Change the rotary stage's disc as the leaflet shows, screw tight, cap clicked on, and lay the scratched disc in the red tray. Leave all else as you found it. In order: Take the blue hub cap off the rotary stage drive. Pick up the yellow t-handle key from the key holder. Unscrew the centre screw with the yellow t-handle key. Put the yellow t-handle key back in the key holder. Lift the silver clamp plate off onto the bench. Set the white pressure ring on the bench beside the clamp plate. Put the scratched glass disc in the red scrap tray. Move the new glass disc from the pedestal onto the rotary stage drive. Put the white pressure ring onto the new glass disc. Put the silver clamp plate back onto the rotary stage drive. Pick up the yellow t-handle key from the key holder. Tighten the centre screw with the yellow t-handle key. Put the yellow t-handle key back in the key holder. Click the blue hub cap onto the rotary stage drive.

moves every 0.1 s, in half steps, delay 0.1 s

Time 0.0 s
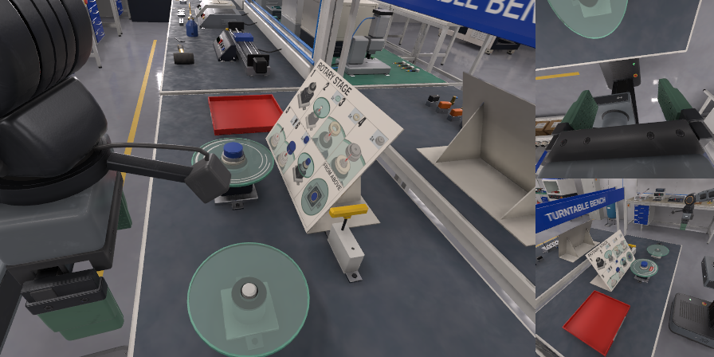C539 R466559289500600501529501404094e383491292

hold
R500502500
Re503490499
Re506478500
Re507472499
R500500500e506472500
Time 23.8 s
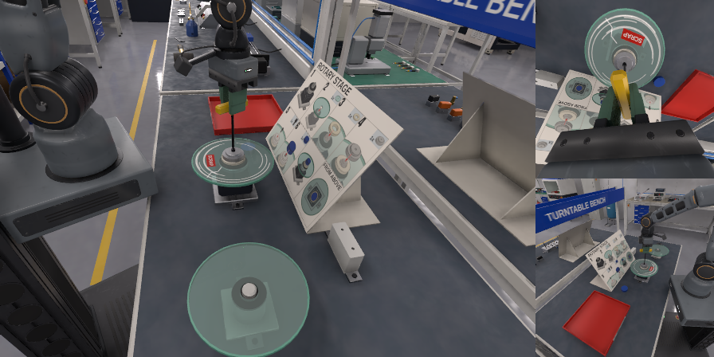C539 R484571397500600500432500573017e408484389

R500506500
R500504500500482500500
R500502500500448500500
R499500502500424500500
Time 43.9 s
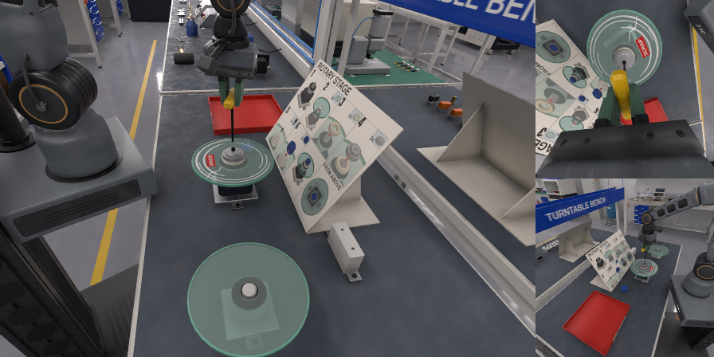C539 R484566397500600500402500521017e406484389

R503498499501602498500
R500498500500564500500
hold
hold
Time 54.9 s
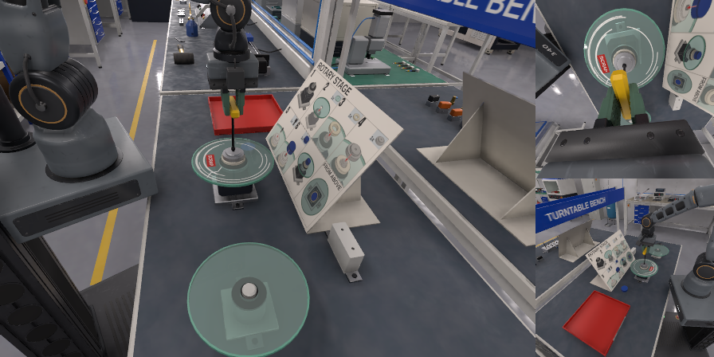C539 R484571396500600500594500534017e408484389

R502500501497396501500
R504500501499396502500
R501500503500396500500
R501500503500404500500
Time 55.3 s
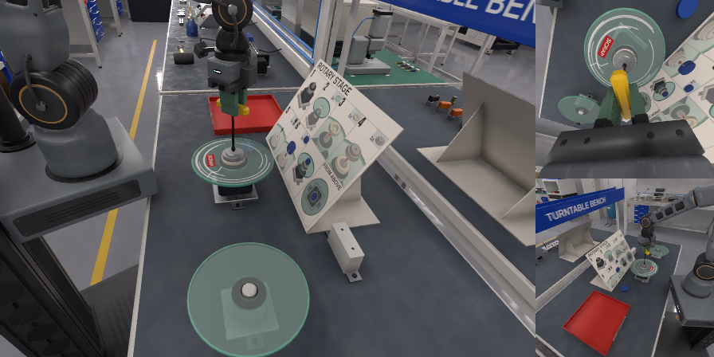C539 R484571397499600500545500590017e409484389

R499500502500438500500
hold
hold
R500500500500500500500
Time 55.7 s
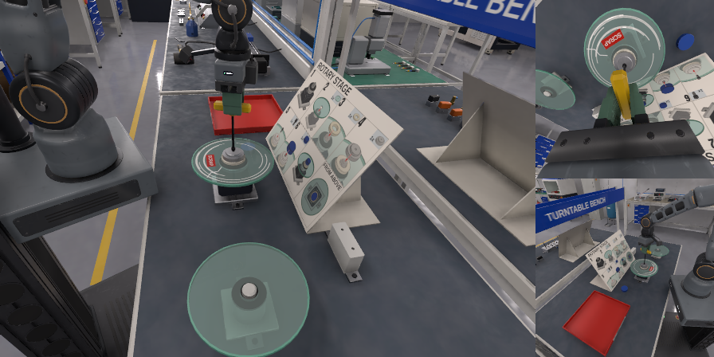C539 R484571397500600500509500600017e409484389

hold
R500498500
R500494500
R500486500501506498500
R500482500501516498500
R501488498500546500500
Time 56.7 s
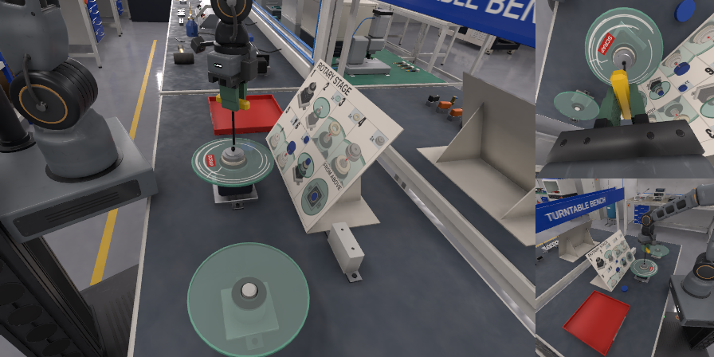C539 R484568397501600500554500584017e407484389

R499500497502592501500
R498500499500590500500
R498500499500590500500
R498500499500592500500
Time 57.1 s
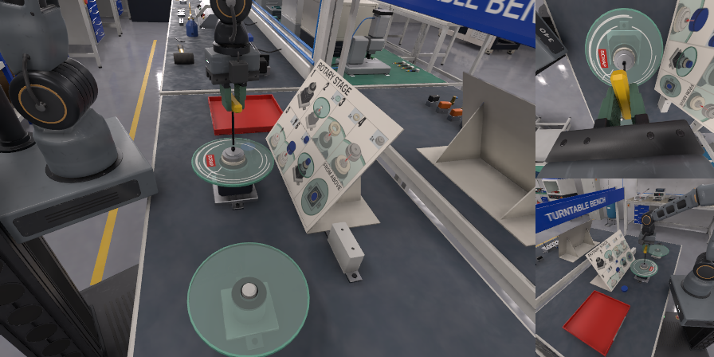C539 R484568396500600500595500532017e407484389

R498498499500588500500
R506488496500562500500
R518478488500536500500
R545488469500530500500
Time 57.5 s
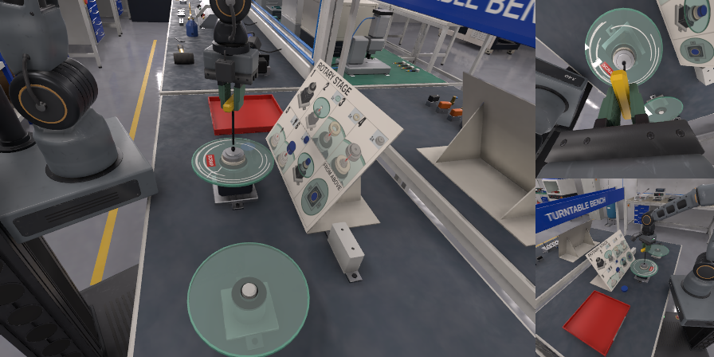C539 R484567396500600500597500474017e407484389

R569506452500534500500
R583514443500536500500
R585514439499536497500
R585514439499538497500
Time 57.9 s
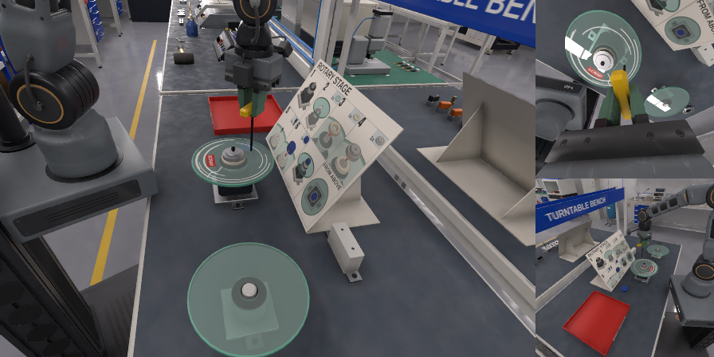C539 R497567387499600500588501452017e418486388

R586516442500538500500
R586516442500538500500
R587514440499538497500
R587514440499538497500
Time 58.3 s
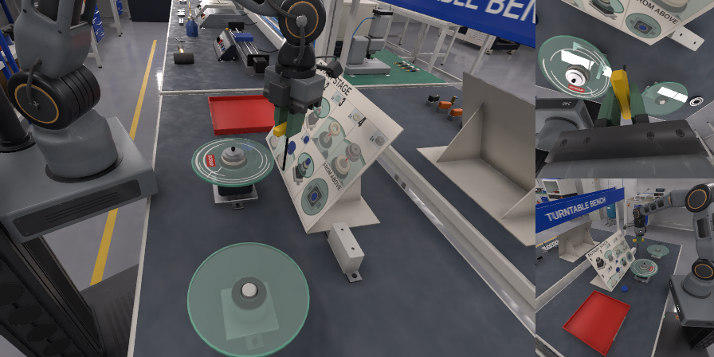C539 R515570374499600500571501429017e436493384

R586516442499538497500
R586516442498538499500
R582518442500536500500
R569536452501536498500
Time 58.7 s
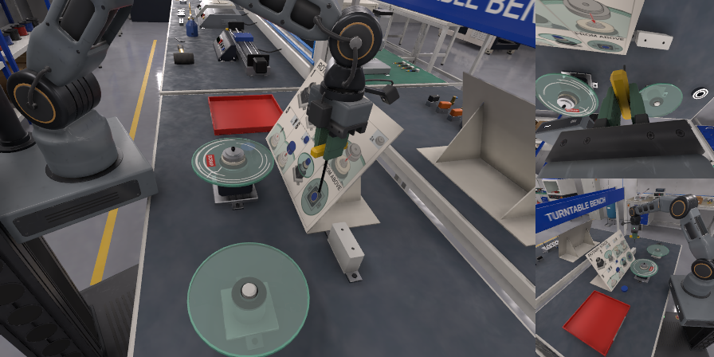C539 R533573362499600500548500412017e452505378

R553556465499532497500
R529558482499524497500
R511548494499514497500
R503526499500506500500
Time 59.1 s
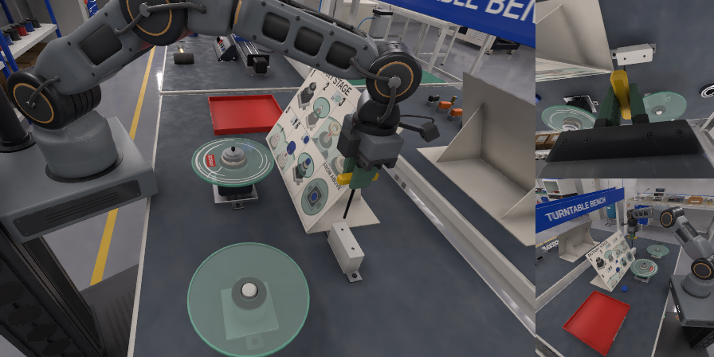C539 R544583354500600500526500404017e463519373

R499508502500502500500
hold
hold
R500500500
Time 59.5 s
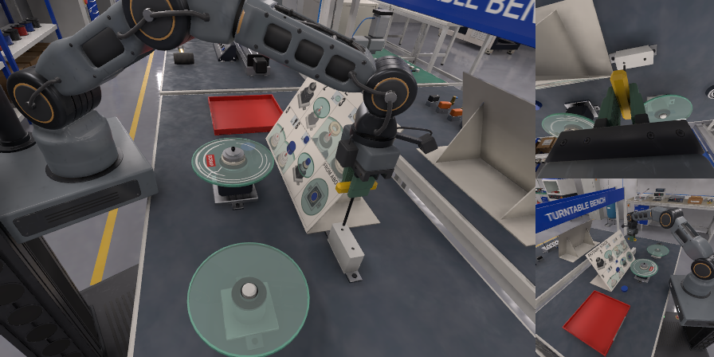C539 R545587354500600500523500403017e464520373

R502504501
R502508501
R500510500
R500512500
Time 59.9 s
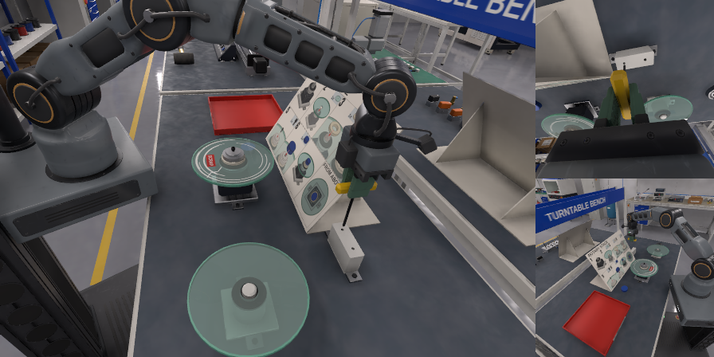C539 R545588354500600500524500403017e464520373

R500510500
R500508500
R500504500
R500504500
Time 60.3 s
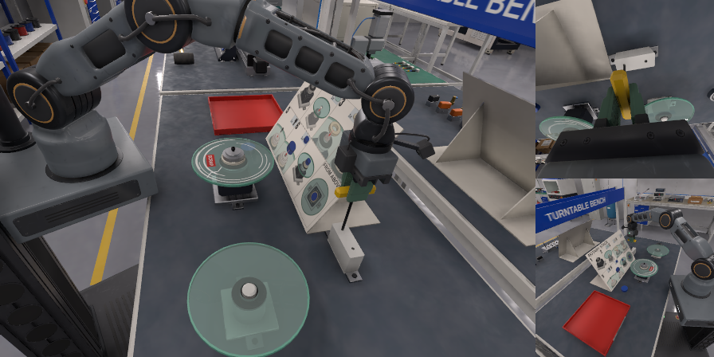C539 R545590354500600500524500403017e464521373

R500506500
R500508500
R500510500
R500512500
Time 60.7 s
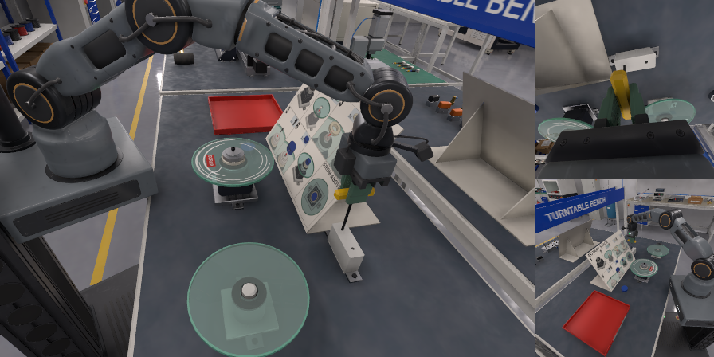C539 R545591354500600500524500403017e464521373

R500512500
R500510500
R500510500
R500510500
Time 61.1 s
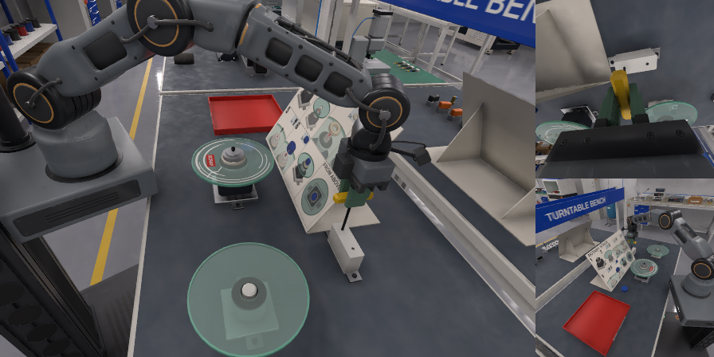C539 R545594354500600500524500403017e465522372

R500512500
R500512500
R500512500
R500510500
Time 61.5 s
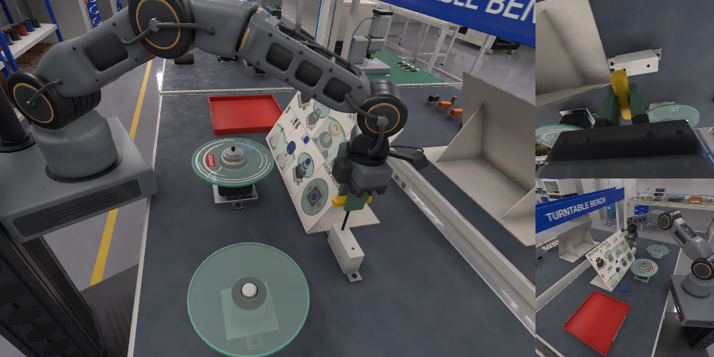C539 R545596354500600500524500403017e465523372

R500510500
R500510500
R500510500
R500510500
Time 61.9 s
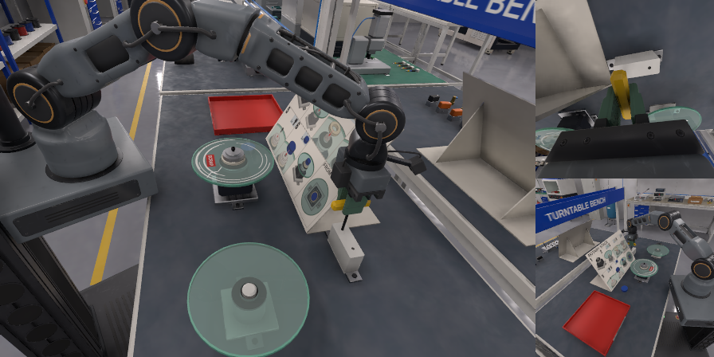C539 R545598354500600500524500403017e466524372

R500510500
R500512500
R500512500
R500512500
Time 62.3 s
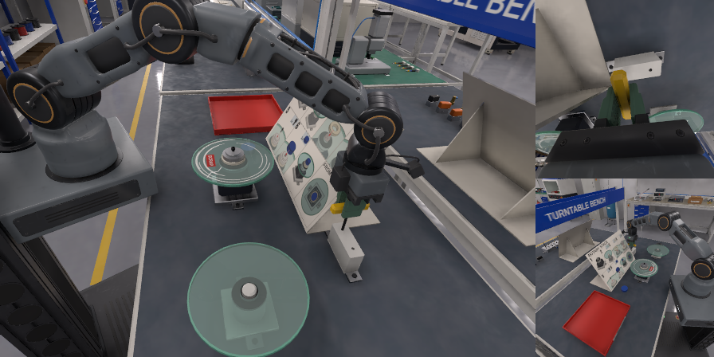C539 R545601354500600500524500403017e466524372

R500510500500500500521
hold
hold
hold
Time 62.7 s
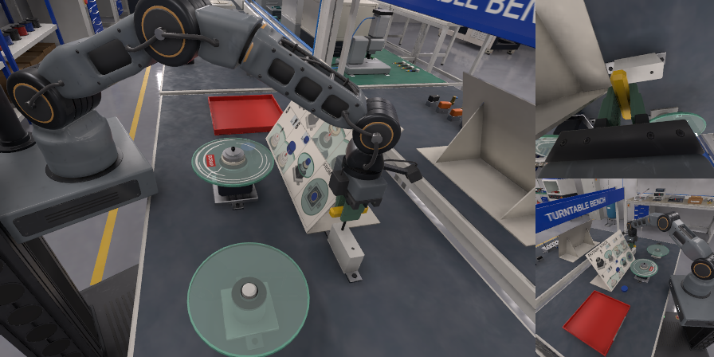C539 R545603354500600500523500403017e467525372

hold
hold
hold
hold
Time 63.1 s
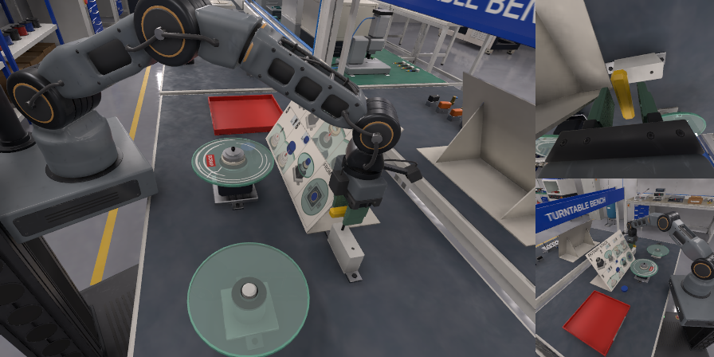C539 R545603354500600500523500403038e467525372

R500476500
R497450501500500500531
R485430509
R467428523
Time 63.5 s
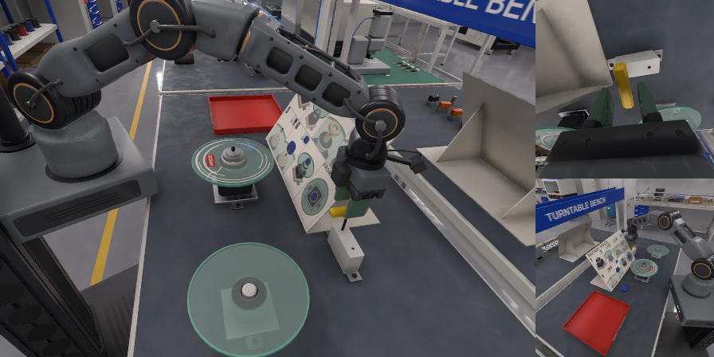C539 R544596354500600500523500403038e465523372

R442448541
R419478556
R407494564
R407498566
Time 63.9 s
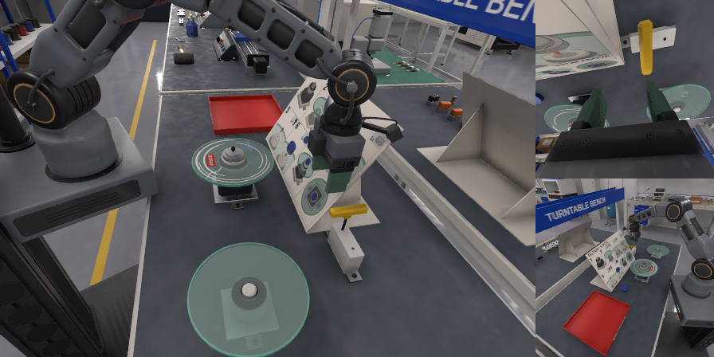C539 R531587363500600500524500403066e455508377

R407498566
R407498566
R406498568
R407498566502502501500
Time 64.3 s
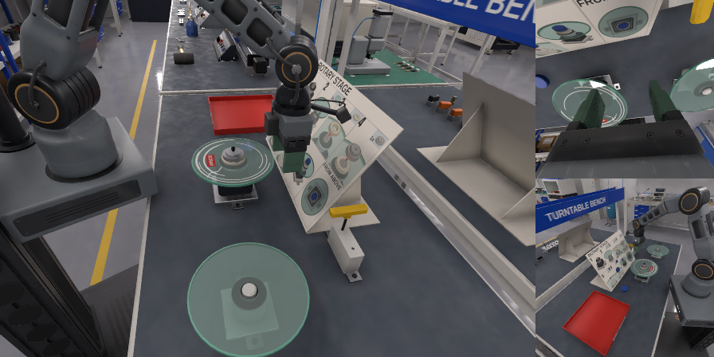C539 R511587377501600499523499403069e440495384

R407500566
R407502564
R413516560
R428530551
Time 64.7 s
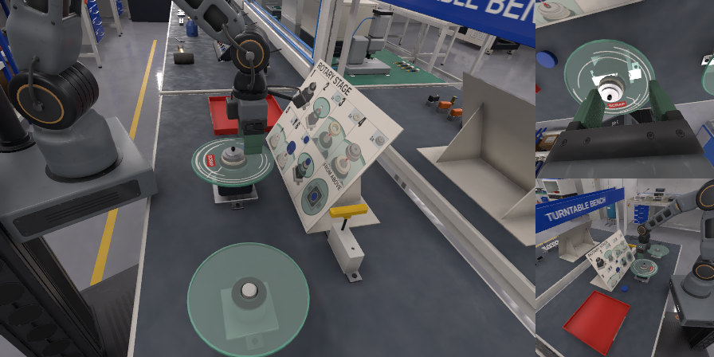C539 R491587391501600500522500403069e424487388

R457544532
R484550513
R499548504
R500538500
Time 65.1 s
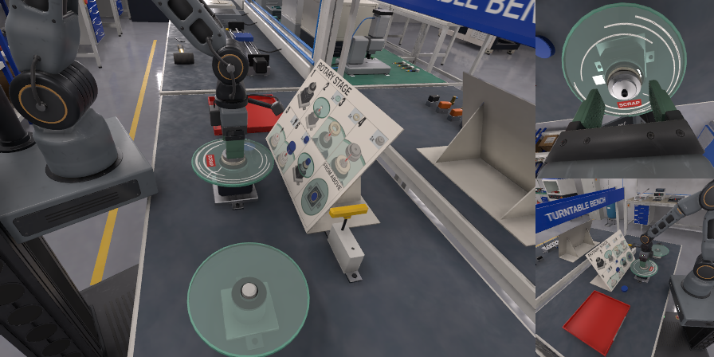C539 R483596397500600500522500403069e422487390

R500520500
hold
hold
R500500500500500500460
R500500500500500500460
R500500500500500500460
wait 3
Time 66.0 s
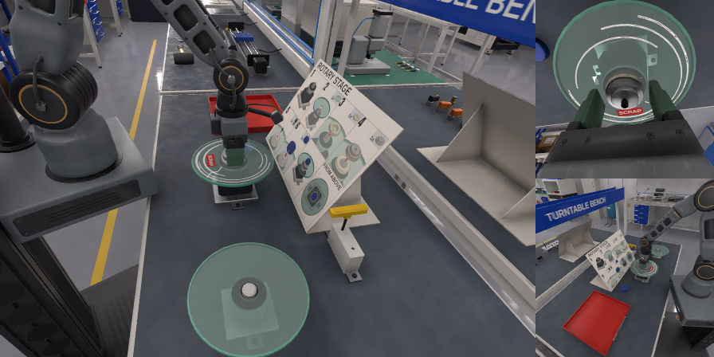C539 R483600397500600500522500403069e426488391

hold
R500500500500500500460
R500500500500500500460
R500500500500500500490
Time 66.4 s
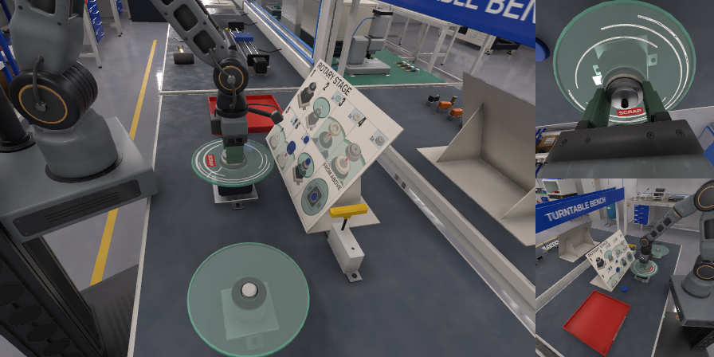C539 R483600397500600500522500403051e426488391

R500500500500500500490
R500500500500500500490
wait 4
R500494500
R500488500
R500482500
R500478500
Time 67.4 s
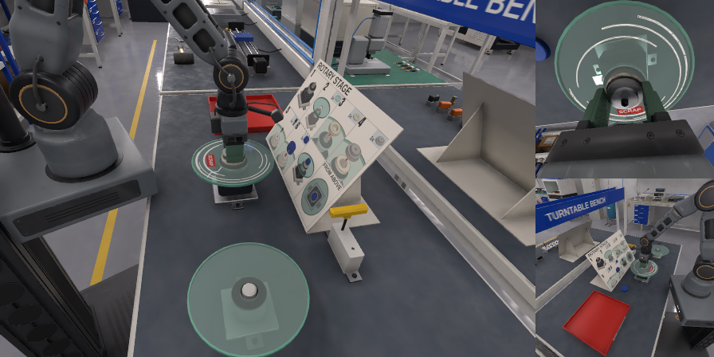C539 R483599397500600500522500403050e425488391

R500466504
R497456514
R488462545
R479478578
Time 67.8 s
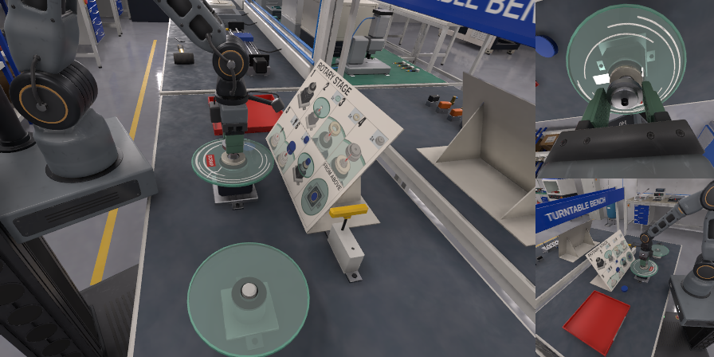C539 R483592398500600500522500403050e420486390

R475492600
R473498605
R472504607
R473510605
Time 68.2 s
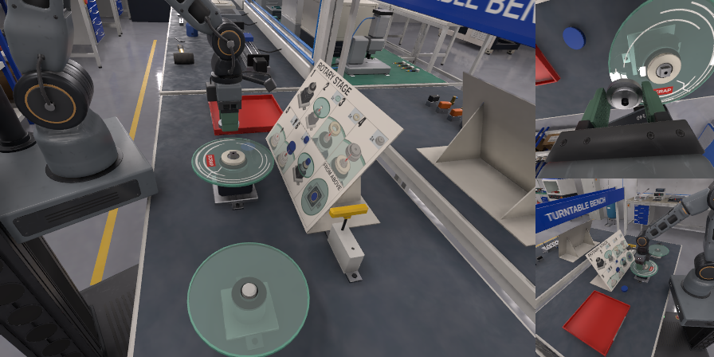C539 R478589417500600499522499403050e416486394

R474532595
R479558580
R488586551
R495602524
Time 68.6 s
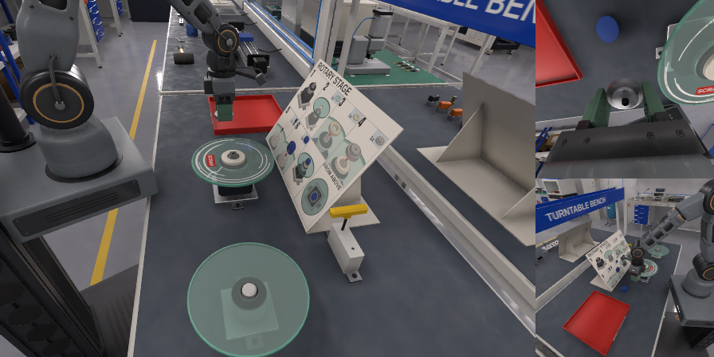C539 R473595437500600499522499403050e421488403

R498606506
R500598500
R500578500
R501558498
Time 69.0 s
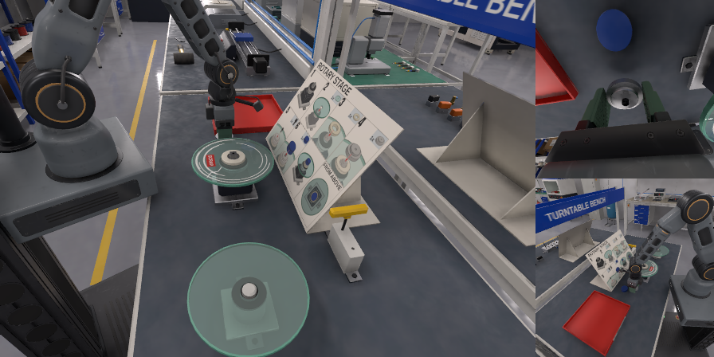C539 R472617440500600499522499403050e434496413

R501540498
R500530500500500500519
R500516500
R500506500
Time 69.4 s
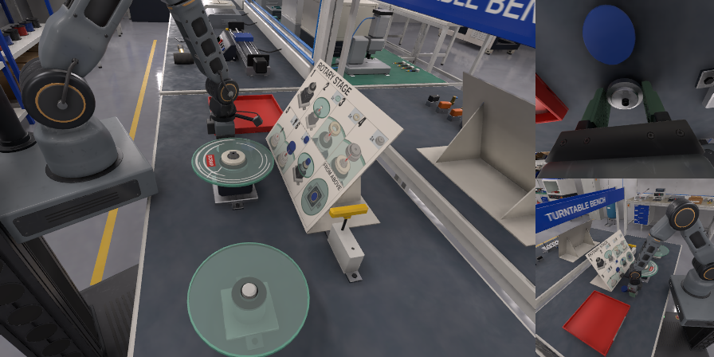C539 R472627440500600499522499403050e440502417

hold
hold
hold
hold
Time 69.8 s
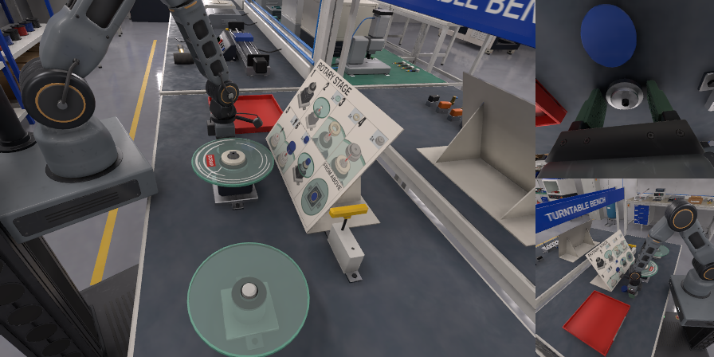C539 R472627440500600499522499403068e440502417

hold
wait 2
R500478500
R500452500
R498426499
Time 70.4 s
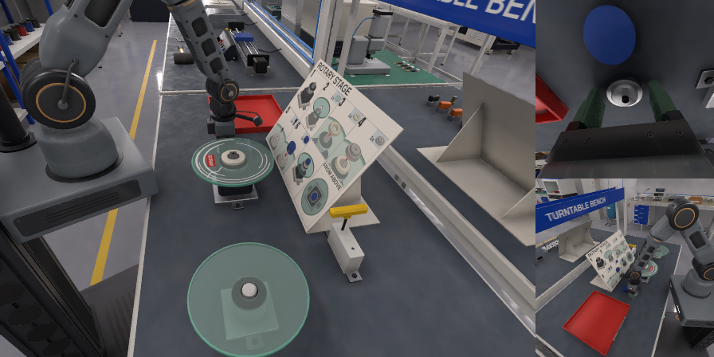C539 R472624440500600499522499403069e440501417

R500412500
R500400500
R501396496500500500506
R504396484
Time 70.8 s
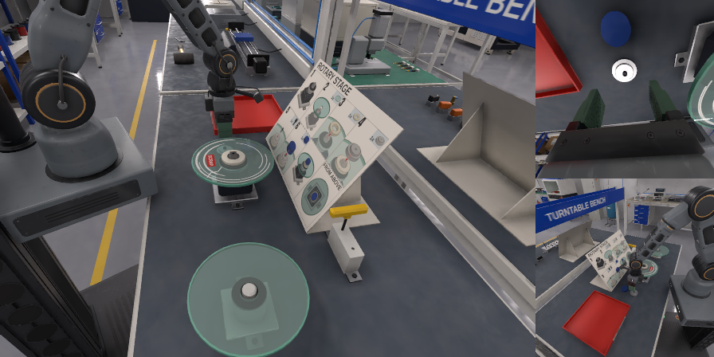C539 R472605440500600500522500403069e428492409

R508406469
R517432438
R524464413
R529486397
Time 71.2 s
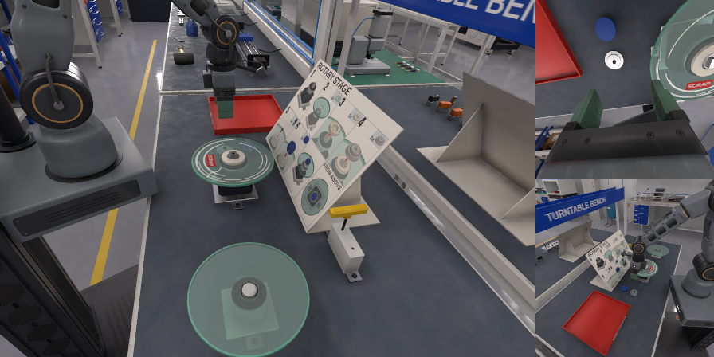C539 R475588430500600500523500403075e417486398

R527496395
R527498395
R527502395
R523526410
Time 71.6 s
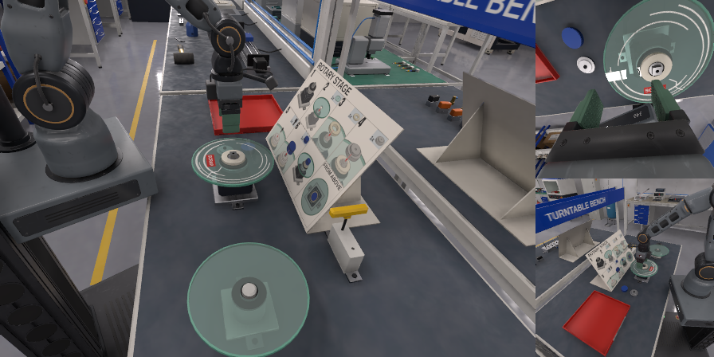C539 R480586408500600501523501403075e415485392

R518550434
R510558465
R503554486
R501546498
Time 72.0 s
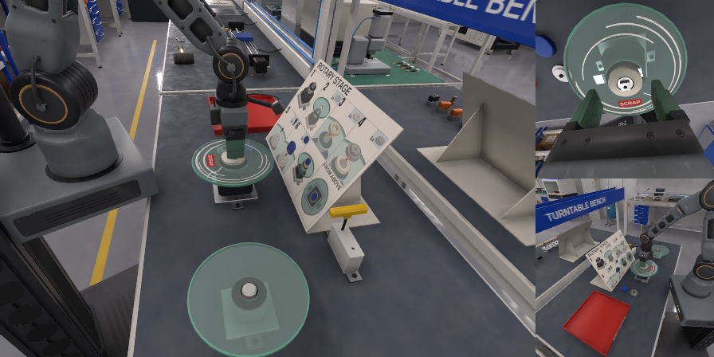C539 R483596397500600500522500403075e421487390

R502536501
R500520500
hold
hold
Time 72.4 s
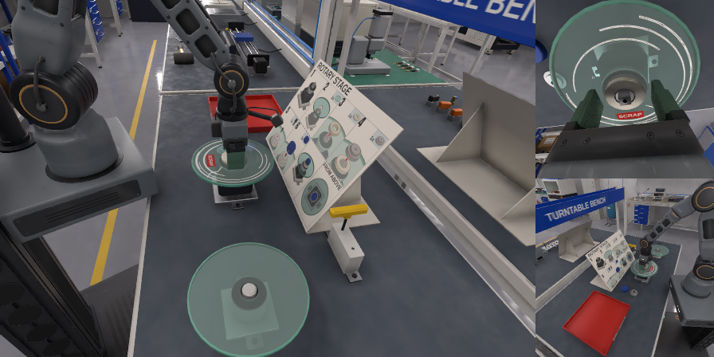C539 R483602397500600500522500403075e427489391

R500500500500500500460
R500502500500500500460
R500502500500500500460
hold
R500500500500500500460
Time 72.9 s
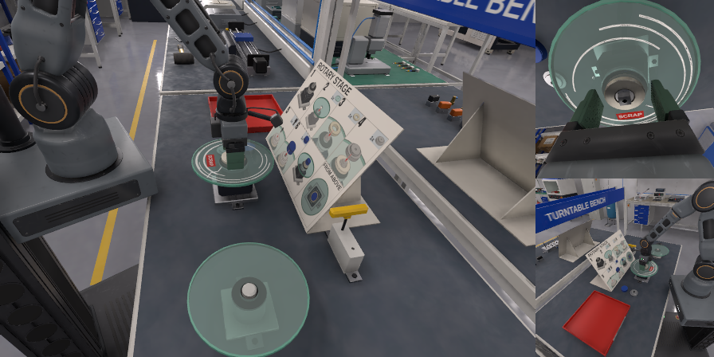C539 R483602397500600500522500403070e427489391

R500500500500500500460
R500500500500500500490
R500500500500500500490
R500500500500500500490
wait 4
R500488500
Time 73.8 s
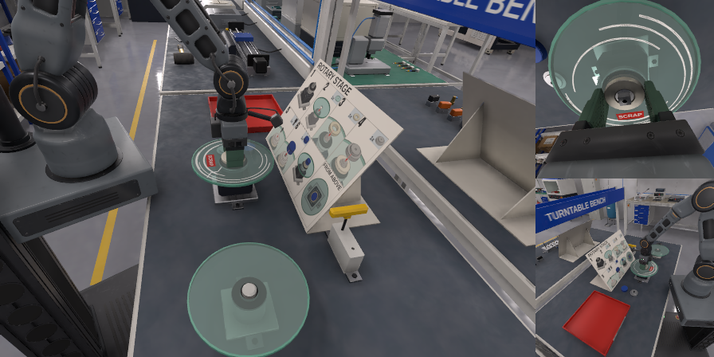C539 R483602397500600500522500403057e427489391

R500476500
R500464500
R499458504
R485452520
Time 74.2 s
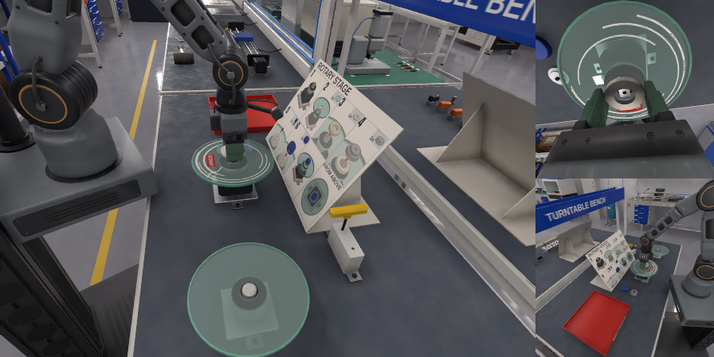C539 R483597397500600500522500403057e424487390

R470452542
R452470565
R441492577
R436502584
